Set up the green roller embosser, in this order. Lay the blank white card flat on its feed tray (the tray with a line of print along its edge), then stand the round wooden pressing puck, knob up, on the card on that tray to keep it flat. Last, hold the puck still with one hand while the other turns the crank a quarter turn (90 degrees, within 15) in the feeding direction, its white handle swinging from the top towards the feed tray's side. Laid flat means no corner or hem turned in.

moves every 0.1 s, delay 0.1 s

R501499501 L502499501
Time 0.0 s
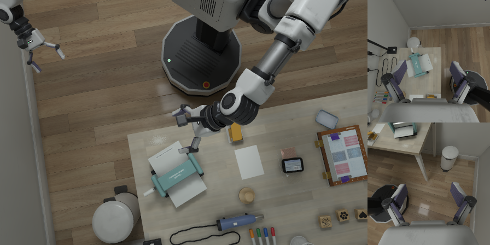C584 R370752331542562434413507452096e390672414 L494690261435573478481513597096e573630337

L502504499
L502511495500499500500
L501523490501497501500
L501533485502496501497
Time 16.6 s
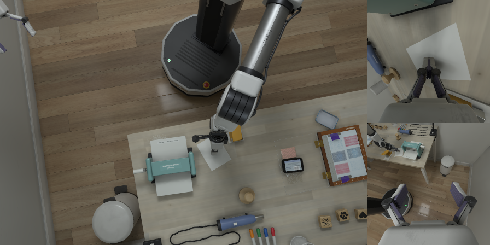C584 R370700331542562434413507452096e390620415 L533808249501586449498551586000e536683281

L479503536501490500500
L482503531501487500500
L485503527501484500500
L486503522501481500500
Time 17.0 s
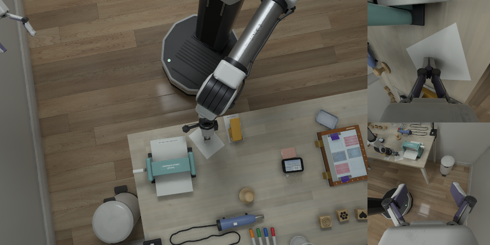C584 R370701331542562434413507452096e390620415 L525808262509586450485551585000e522683288

L485503520501480500500
L484503518501480500500
L483503516501481500500
L483503513502482500500
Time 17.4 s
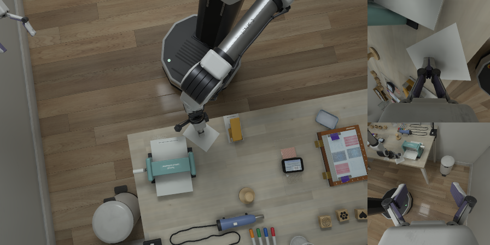C584 R370701331542562434413507452096e390620415 L518808269522586454463551577000e511683296

L484503510501484501500
L486503507501487501500
L488503505501490501500
L491503503501493500500
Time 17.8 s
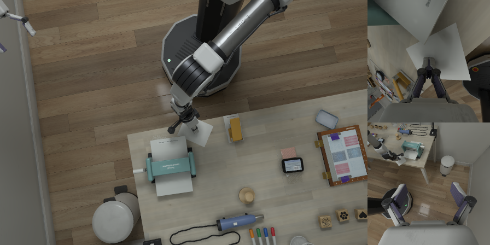C584 R370701331542562434413507452096e390620415 L511808272531586460448551568000e505684302

L495503502501495500500
L498503502
hold
hold
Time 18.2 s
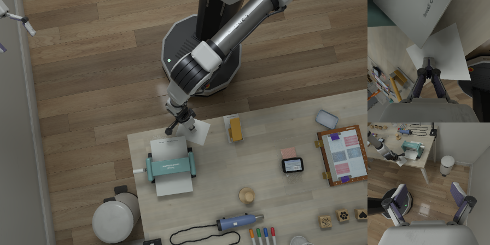C584 R370700331542562434413507452096e390620415 L509808273534586462444551565000e504685303

hold
L501501500499502501500
L501499500498505501500
L501495500496509501500
L501490499493512501500
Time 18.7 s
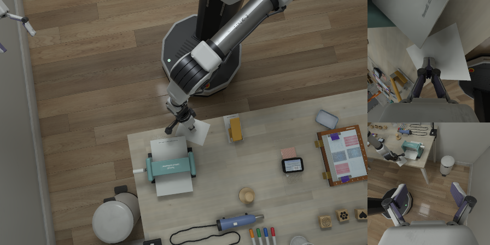C584 R370701331542562434413507452096e390620415 L509808273532586460446552566000e504685304

L501487500491515501500
L502487501491517501500
L501489503491517501500
L501491504491517501510
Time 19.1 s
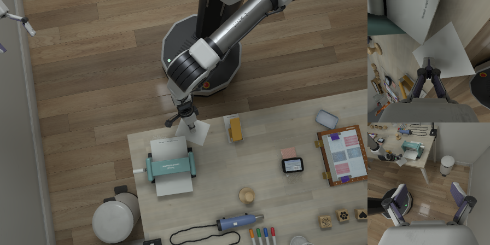C584 R370701331542562434413507452096e390620415 L509804272522581445459558570000e502682305

L501495507491518501507
L502497509490518501507
L503499511490518501500
L503500513490517501504
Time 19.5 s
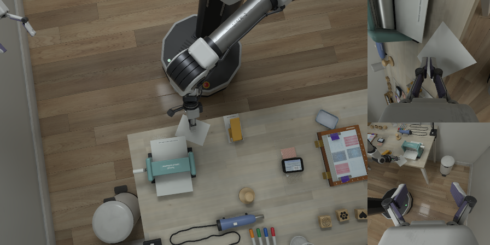C584 R370701331542562434413508452096e390620415 L509802275506573432475567570006e502684306

L503500513490517502500
L503500513490518501500
L503500512490518501500
L503501513490518501505
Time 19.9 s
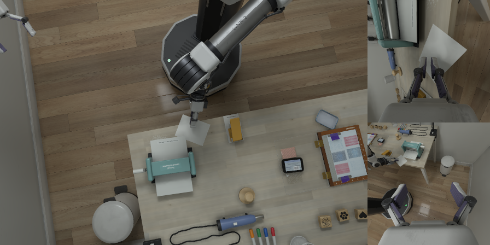C584 R370700331542562434413507452096e390620415 L509801280487564424491576565010e504691305

L503501513491517501500
L503500513491517501503
L503500513490518501500
L503500513490518501503
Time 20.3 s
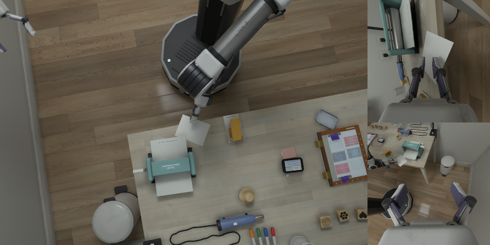C584 R370701331542562434413507452096e390620415 L509802285467554422504583556018e509700304

L503500513490518501500
L504500513490518501503
L504501512490518502500
L503501511490518502500
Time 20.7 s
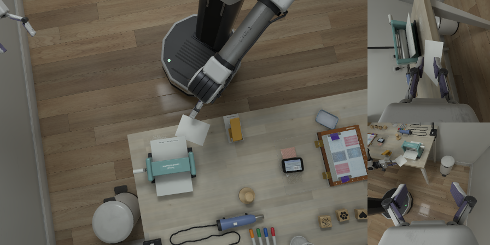C584 R370701331542562434413507452096e390620415 L510801291448543426516590542024e518709301

L502501509490518501500
L502502508491516501504
L502508506493512501500
L502515505495508500500
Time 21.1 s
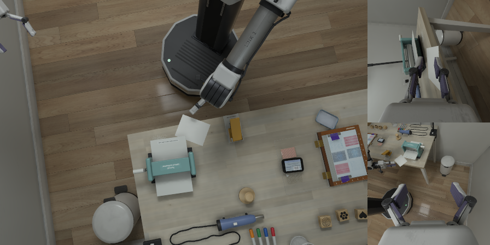C584 R370701331542562434413507452096e390620415 L510802296429532437522595524028e529717299

L501520501
L500520497499502500500
L500513496
hold
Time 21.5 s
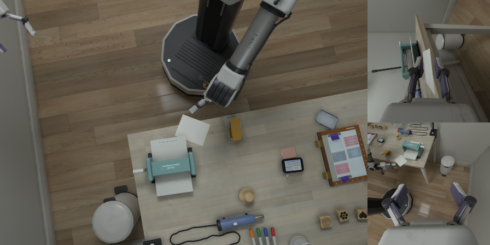C584 R370701331542562434413507452096e390620415 L510809296426530440523595519028e532722301

hold
hold
L499499493
L497499486500501500500
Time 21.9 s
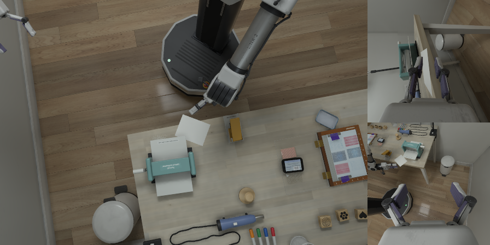C584 R370701331542562434413507452096e390620415 L510810295426530440523595519028e532723301

L496499482500502500500
L497499484500502500500
L498496490
L500494497
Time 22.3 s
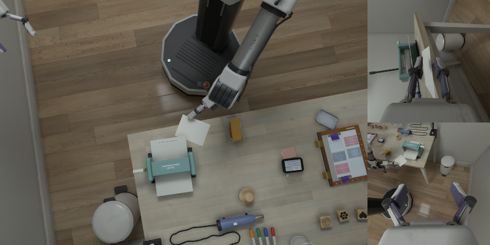C584 R370701330542562434413507452096e390620415 L508810289424530442523595519028e534721299

L501495501
hold
L501499500
L501499500499500500472
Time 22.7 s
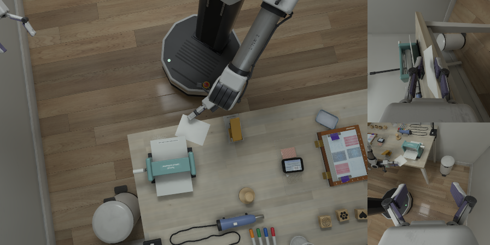C584 R370701331542562434413507452096e390620415 L508809288424530442524595519028e534719297

hold
L501500501500500500500
hold
hold
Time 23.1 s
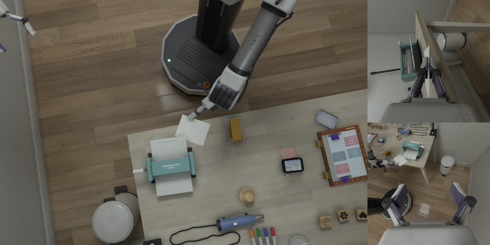C584 R370701331542562434413507452096e390620415 L508809288424530442524595518001e534719298

hold
L502498505502499499500
L503496512505499497500
L503492521508498494500
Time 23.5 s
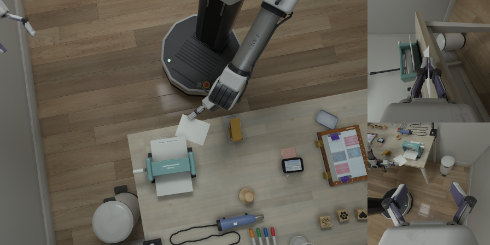C584 R370701330542562434413507452096e390620415 L508808289425532442525595520001e532718297

L503486526510496492500
L503472523510495490500
L501459514508495489500
L493453502503495490500
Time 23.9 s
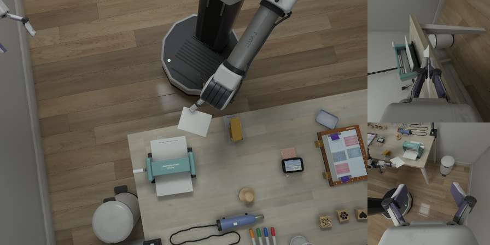C584 R370701331542562434413507452096e390620415 L509803298432546443533589532001e525710296

L483454492498496493500
L470461483492497497500
L461473477488497501500
L455486474487495506500
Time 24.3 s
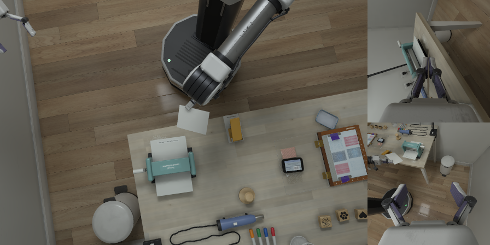C584 R370701331542562434413507452096e390620415 L503785296440553440541585534001e511689298

L454498474487493508500
L456509476488491511500
L462516478490489513500
L470519480492488513500
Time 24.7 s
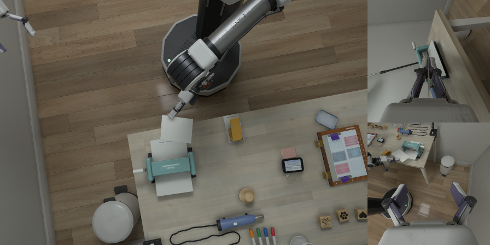C584 R370701331542562434413507452096e390620415 L484783285442535426529593521001e501690308

L477518480493488513500
L486516478494488512500
L494512478495488511500
L500508481497490509500
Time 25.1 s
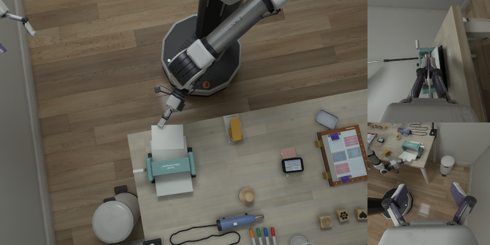C584 R370701331542562434413507452096e390620415 L474791276451516415509599514001e502704314

L502505486498493507500
L503503492499496503500
L502501498499498501500
hold
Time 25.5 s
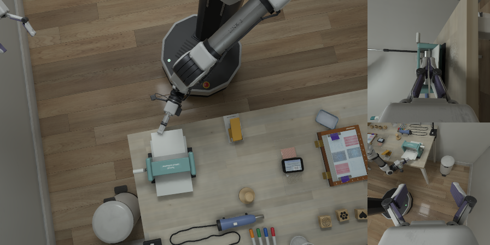C584 R370701331542562434413507452096e390620415 L473794270459509409499599511001e505711316

hold
hold
L502504497
L502509494500501500500
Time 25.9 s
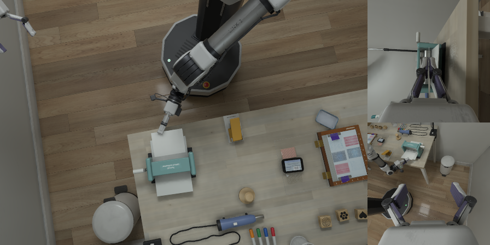C584 R370701331542562434413507452096e390620415 L473794270460509409499599510001e505712316

L502512494
L502511495
L502509497
L502507498
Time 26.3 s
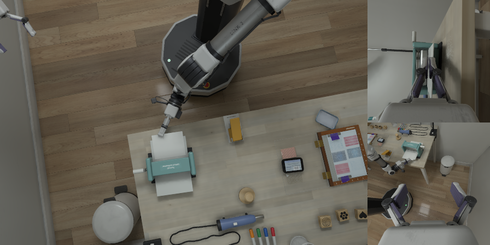C584 R370701330542562434413507452096e390620415 L474799267459508409499599510001e508716316

L501504500500501501500
L501501500500501501518
hold
hold
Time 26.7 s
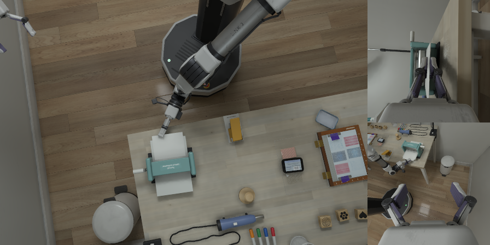C584 R370701331542562434413507452096e390620415 L474800267458508410498599510013e510719316

hold
L502499502
L503499508
L505499515
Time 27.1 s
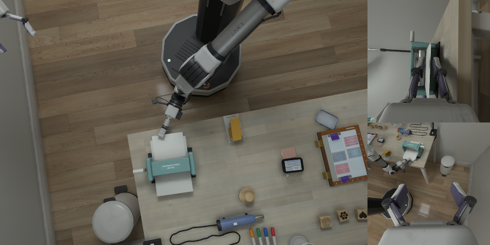C584 R370701331542562434413507452096e390620415 L474800268458508410498599510020e510718316

L508497517
L510494515
L512490508500500500500
L512489500
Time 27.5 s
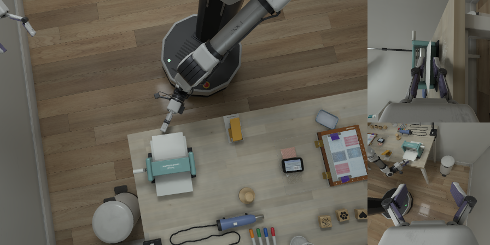C584 R370701331542562434413507452096e390620415 L477799274458509410498599510020e508717317

L510492492
L506496487
L504498485
L503498488
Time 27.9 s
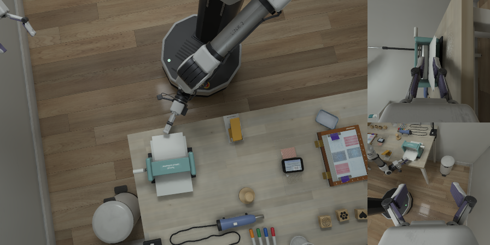C584 R370701331542562434413507452096e390620415 L480797270458509410498599510020e508714314

L503499493
hold
hold
hold
L504495507501497503500
